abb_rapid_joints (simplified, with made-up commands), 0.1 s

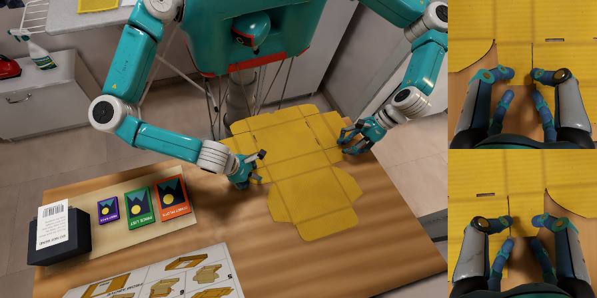R joints 44 48 -51 100 -97 65 -81, 446 -147 22, 2 53 -85, 64 -66 -39, 39, tips 0 -27 123, 26 0 123, 0 26 123, -27 0 124. L joints 52 56 -63 96 -83 60 -98, 455 193 24, -2 -50 -86, -74 -57 35, 38, tips 0 24 123, 24 0 123, 0 -27 124, -28 0 125. Torso joints 481. Base. Camera 697 -315 708, -46 15 -87, 32 95 -1
T_ROB_R: MoveAbsJ [44.0,48.1,-50.8,100.2,-97.3,65.4,-81.1], v10, fine, tool0;
T_ROB_R: g_MoveTo 39.4;
T_ROB_R: Set_thumb [0.0,-26.6,123.4];
T_ROB_R: Set_index [26.2,0.0,123.3];
T_ROB_R: Set_middle [0.0,26.2,123.3];
T_ROB_R: Set_ring [-27.5,0.0,123.8];
T_ROB_L: MoveAbsJ [52.4,56.4,-62.5,96.0,-83.3,60.3,-98.3], v10, fine, tool0;
T_ROB_L: g_MoveTo 37.6;
T_ROB_L: Set_thumb [0.0,23.6,123.1];
T_ROB_L: Set_index [23.8,0.0,123.2];
T_ROB_L: Set_middle [0.0,-27.4,124.4];
T_ROB_L: Set_ring [-28.0,0.0,124.5];
Set_torso [480.6];
Set_base [0.0,0.0,0.0];

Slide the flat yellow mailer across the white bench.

T_ROB_R: MoveAbsJ [42.8,48.5,-46.9,97.7,-90.5,65.0,-76.4], v200, fine, tool0;
T_ROB_R: g_MoveTo 51.2;
T_ROB_R: Set_thumb [0.0,-29.4,123.4];
T_ROB_R: Set_index [29.5,0.0,123.3];
T_ROB_R: Set_middle [0.0,35.3,123.7];
T_ROB_R: Set_ring [-40.7,0.0,124.8];
T_ROB_L: MoveAbsJ [50.4,60.8,-60.9,107.3,-84.0,57.3,-91.4], v500, fine, tool0;
T_ROB_L: g_MoveTo 37.9;
T_ROB_L: Set_thumb [0.0,23.8,123.7];
T_ROB_L: Set_index [24.1,0.0,123.5];
T_ROB_L: Set_middle [0.0,-26.4,124.4];
T_ROB_L: Set_ring [-30.0,0.0,124.5];
